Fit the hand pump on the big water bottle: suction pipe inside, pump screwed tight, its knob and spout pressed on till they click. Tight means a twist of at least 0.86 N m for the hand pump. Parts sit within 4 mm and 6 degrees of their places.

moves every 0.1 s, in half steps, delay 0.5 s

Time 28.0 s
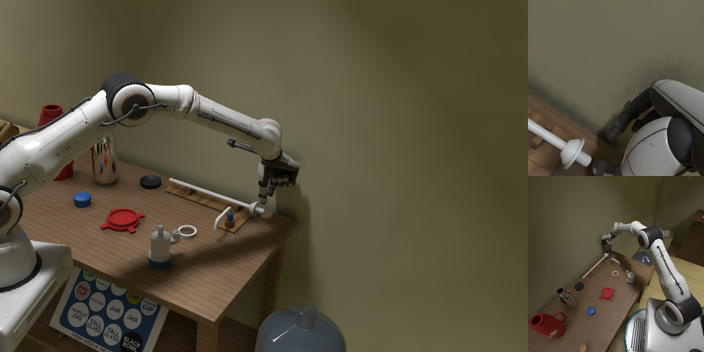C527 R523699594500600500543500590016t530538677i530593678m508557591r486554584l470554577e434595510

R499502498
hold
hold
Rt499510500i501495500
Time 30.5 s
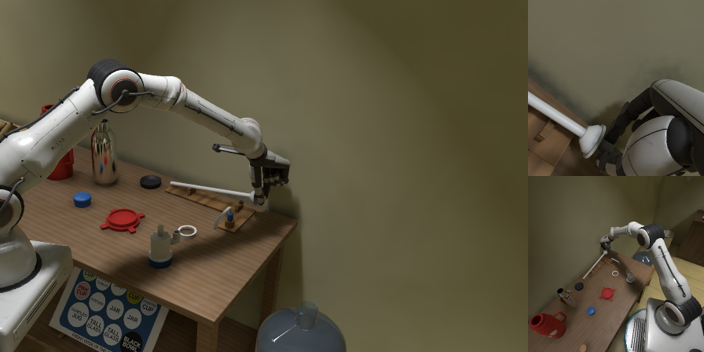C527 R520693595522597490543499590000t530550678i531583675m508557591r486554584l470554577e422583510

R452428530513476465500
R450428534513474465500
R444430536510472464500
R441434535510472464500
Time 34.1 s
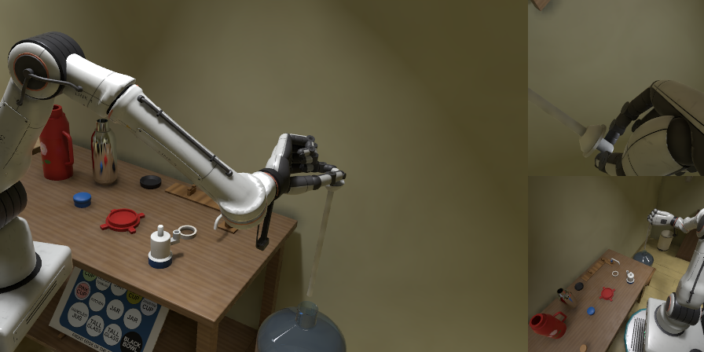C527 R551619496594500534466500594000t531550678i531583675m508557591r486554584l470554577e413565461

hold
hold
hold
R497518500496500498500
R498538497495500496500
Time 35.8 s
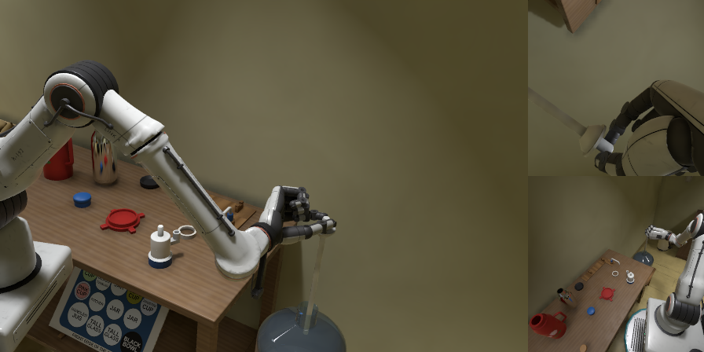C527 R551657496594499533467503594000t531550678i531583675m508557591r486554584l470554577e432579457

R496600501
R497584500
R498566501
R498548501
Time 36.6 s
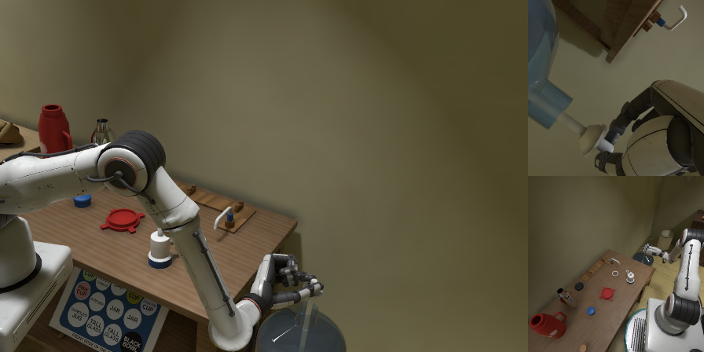C527 R551704496594499533467503594000t531550678i531583675m508557591r486554584l470554577e452609453

R496504501
R494510499
R494516499
R496518501
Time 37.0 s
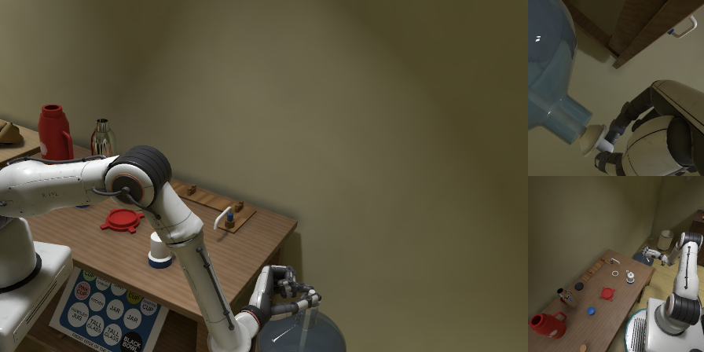C527 R551707496594499533467503594000t531550678i531583675m508557591r486554584l470554577e453611453

R497520502
R498518501
R498514501
R497508500
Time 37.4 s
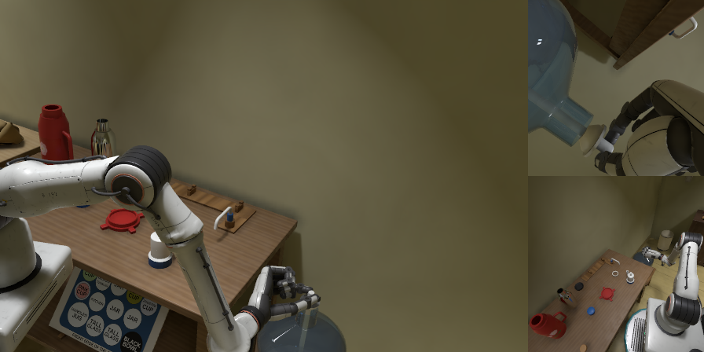C527 R551710496594500533467503594000t531550678i531583675m508557591r486554584l470554577e453613453

R498502501
hold
hold
hold
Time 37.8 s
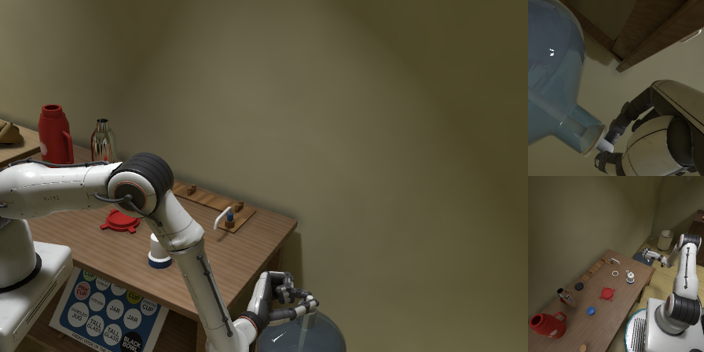C527 R550714496594499533467503594000t531550678i531583675m508557591r486554584l470554577e454616453

Rt506491500i499505500
Rt511493499i498505500
Rt512494498
R497498500499500498500t502491499i499505499
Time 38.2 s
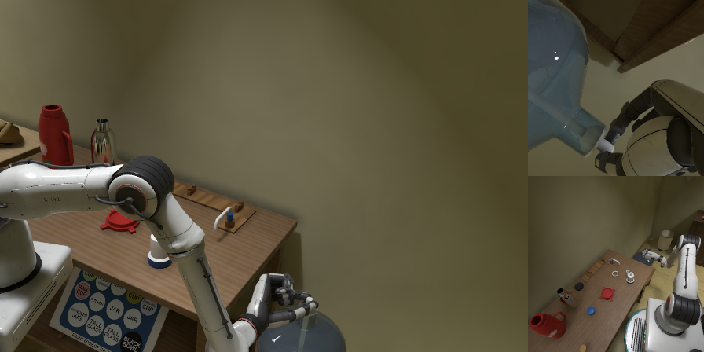C527 R550714496594499533467503594000t530550678i531583675m508557591r486554584l470554577e454617453

Rt493489500i500506500
Rt488486501i501507501
Rt492492500i501509502
Rt496498500i500506502
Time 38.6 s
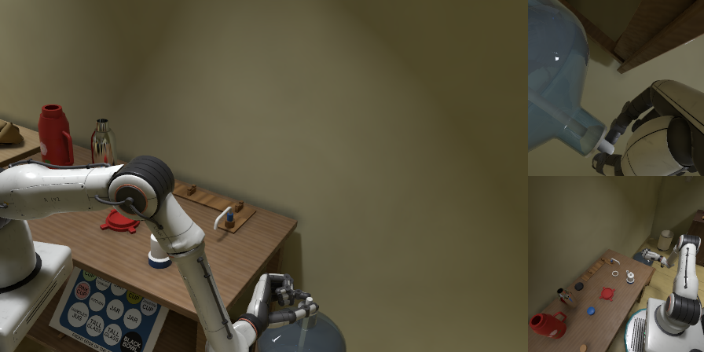C527 R550714496594500533467503594007t538544677i530587675m508557591r486554584l470554577e454617453

hold
Ri500501501
Rt500501500i500501501
hold
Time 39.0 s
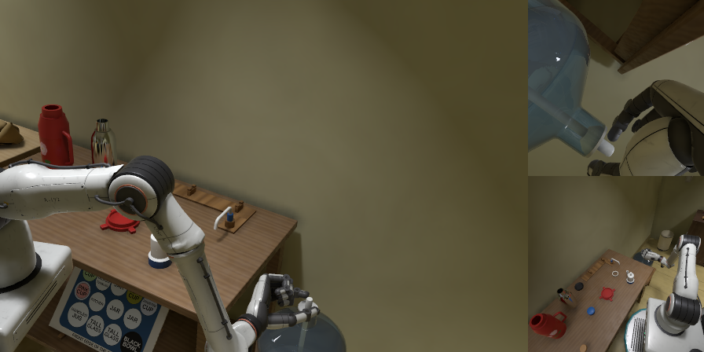C527 R550714496594499533467503594024t532531677i530595675m508557591r486554584l470554577e454617452

R497496500
R481488495
R464474490
R459454486
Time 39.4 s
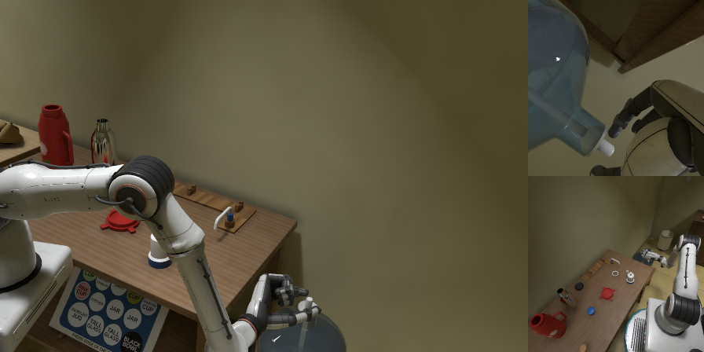C527 R550714496594499533467503594027t530531677i530600677m508557591r486554584l470554577e454617452

R463434488
R474430492
R482436496
R489448499
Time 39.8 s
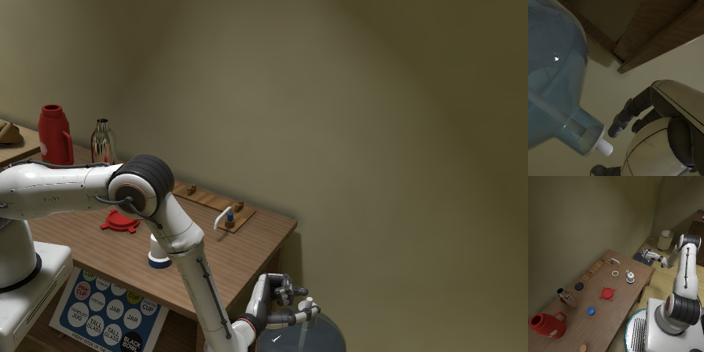C527 R548713495594499533467503594027t530531677i530601678m508557591r486554584l470554577e453613451

R492460499
R496480501
R498492501
hold
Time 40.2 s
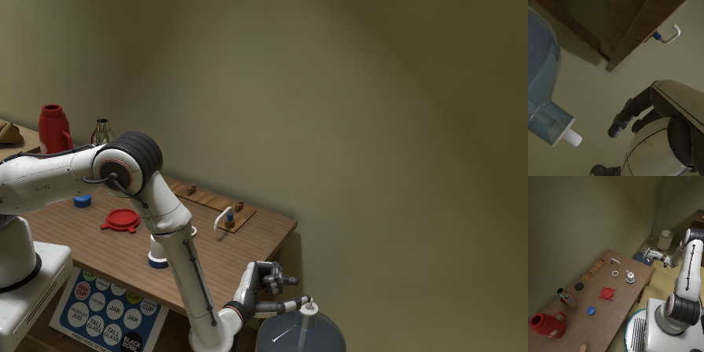C527 R540698493594500533467503594027t530531677i530601678m508557591r486554584l470554577e446599451

hold
R483490511495512506500t491498500i504503501m500496523r500502508l500502506
R468482520488522514500t491493500i504509501m500526575
R449476532479528519500t493492500i503509500m501546578l500501505
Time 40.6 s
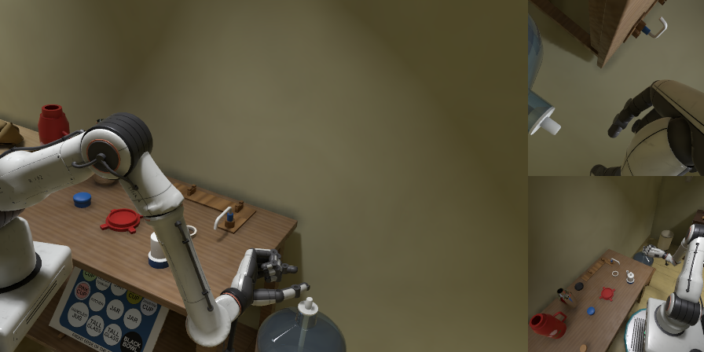C527 R540693493594500533467503594027t530531677i530601678m508557591r486554584l470554577e444595451

R443476537473530521500m501548551r500501502l501500503
R433474542469528522500m502533517r500501502
R431476541466524521500m501515506
R426476542463522521500r500501502
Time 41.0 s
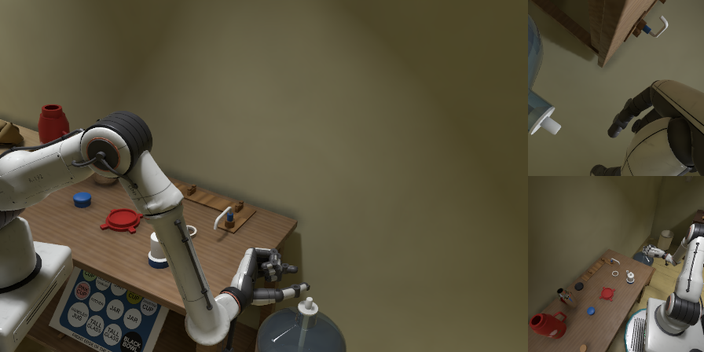C527 R538692494596503528472505596026t525530677i532602678m507552606r486554588l470555580e440588455

R420478544464518523500
R419480545466516524500
R425482540473512524500
R439486532483506523500
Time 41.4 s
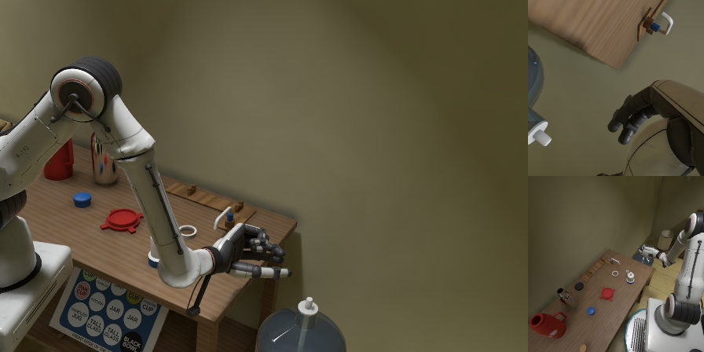C527 R525689500598521504491523597064t521523677i534610678m509605677r486556593l470555584e419567469

R451488525487504523500
R459488522488506520500
R452488527488506524500
R440488534493504533500
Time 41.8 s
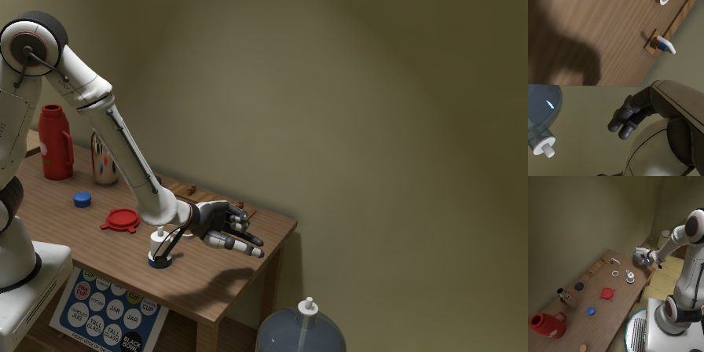C527 R508685508593534484497547588066t521523677i534610678m509610678r486557594l470555585e394557476

R431484541496504544500
R428484544501504550500
R430484544507504555500
R437488536513504556500
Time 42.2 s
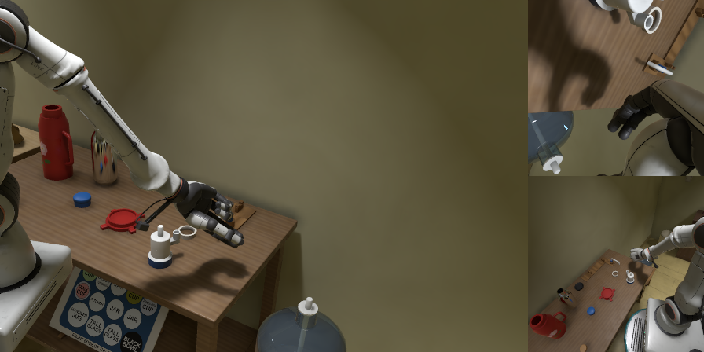C527 R495683513584548476491557582066t521523677i534610678m509610678r486557594l470555585e383555474

R445490530519504557500
R453494524522506554500
R459494522523508553500
R465498517522508548500
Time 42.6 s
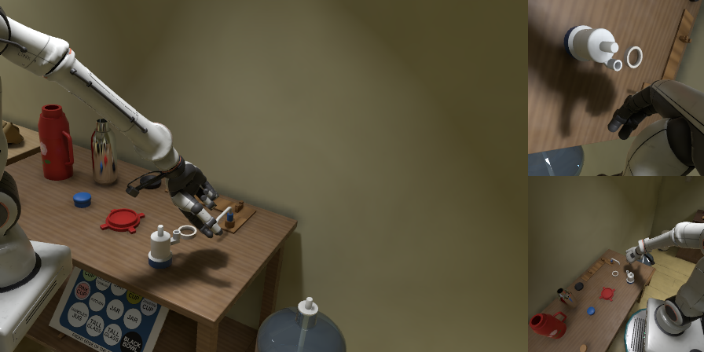C527 R480682521566570474476553582066t521523677i534610678m509610678r486557594l470555585e378554473

R473500511522508544500
R482502506519506534500
R487502503514506525500
R493504501505504514500
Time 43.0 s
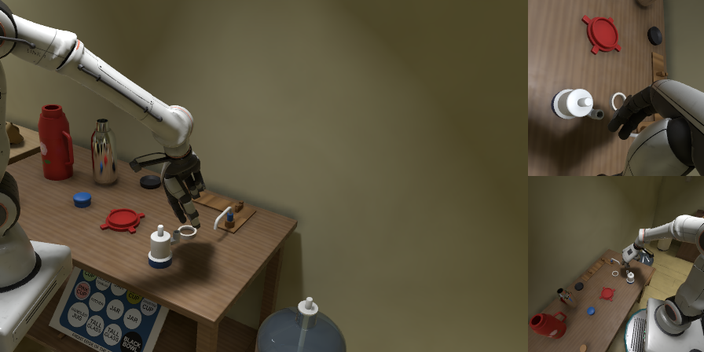C527 R465680529532593484461528588066t521523677i534610678m509610678r486557594l470555585e384555475

R499502498
hold
hold
hold
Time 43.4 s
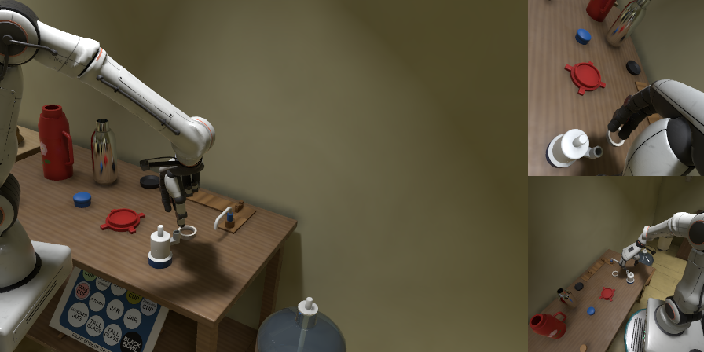C527 R457680533504600499460503592066t521523677i534610678m509610678r486557594l470555585e393557477

hold
R499500498
R499502498
hold
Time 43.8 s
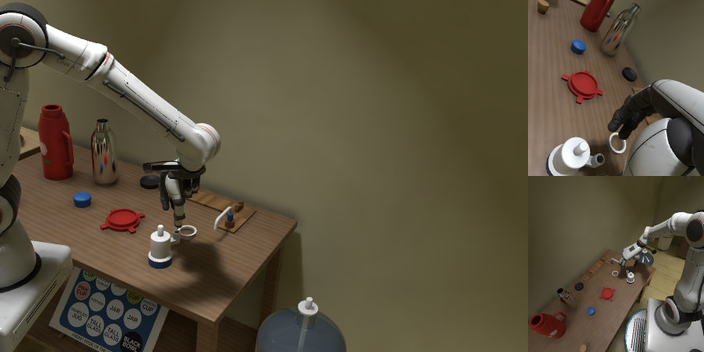C527 R457680533500600500461500592066t521523677i534610678m509610678r486557594l470555585e394557477

R499500498
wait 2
R495504496500492500500
R489510496500484500500
R485514494500476500500
R481516492500470500500
R480518490500468500500
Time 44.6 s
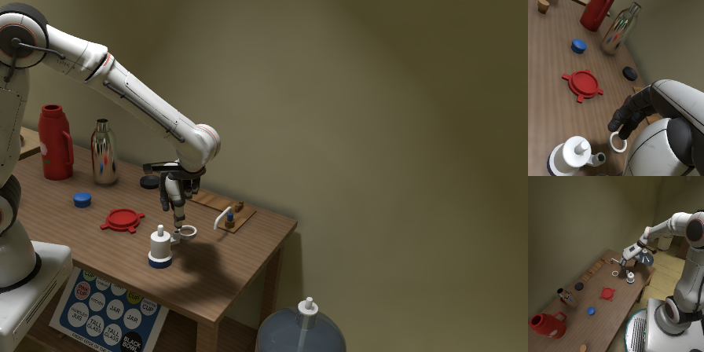C527 R457681532500600500461500592066t521523677i534610678m509610678r486557594l470555585e394557477

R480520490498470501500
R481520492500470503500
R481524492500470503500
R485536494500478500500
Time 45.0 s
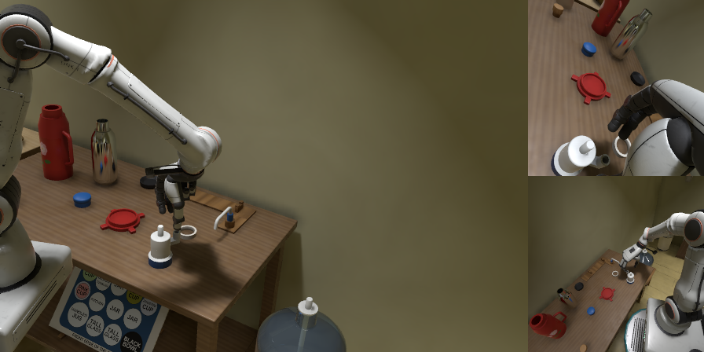C527 R454683531500600500446500584066t521523677i534610678m509610678r486557594l470555585e397558478

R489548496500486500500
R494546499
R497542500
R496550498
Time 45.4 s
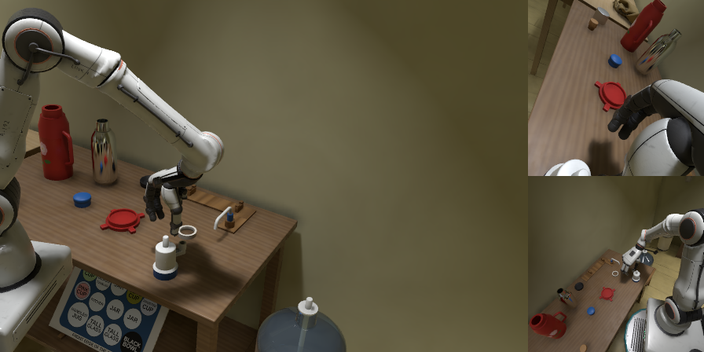C527 R450688529500600500428500570066t521523677i534610678m509610678r486557594l470555585e402560481

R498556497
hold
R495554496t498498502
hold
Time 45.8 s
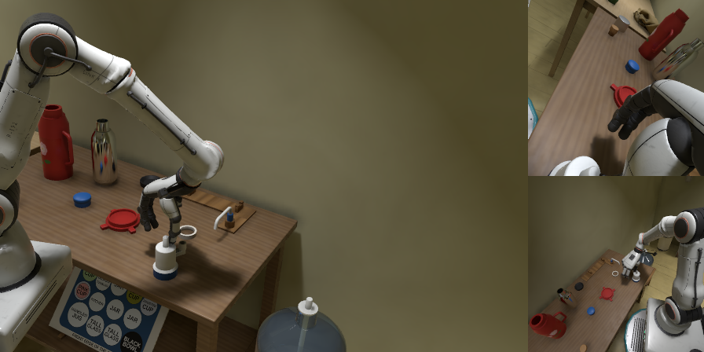C527 R449694529502600498424503565066t522523676i534610678m509610678r486557594l470555585e405561483

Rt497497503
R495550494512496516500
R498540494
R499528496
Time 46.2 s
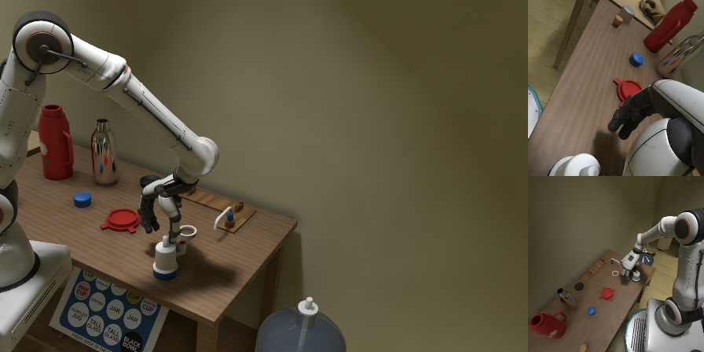C527 R449694529506600495425508566065t523524675i534610678m509610678r486557594l470555585e403561483

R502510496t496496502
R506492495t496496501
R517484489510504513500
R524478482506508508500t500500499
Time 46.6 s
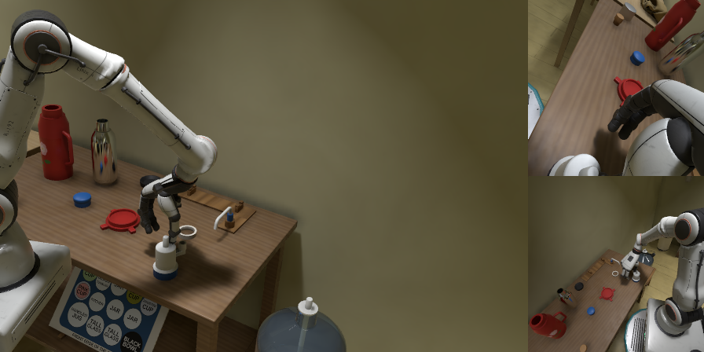C527 R449694529507600494425509565065t523524676i534610678m509610678r486557594l470555585e402561483

R525482470505510504500t502502499
R520490464503510500500t502502499
R509496463500506500500
R499498466
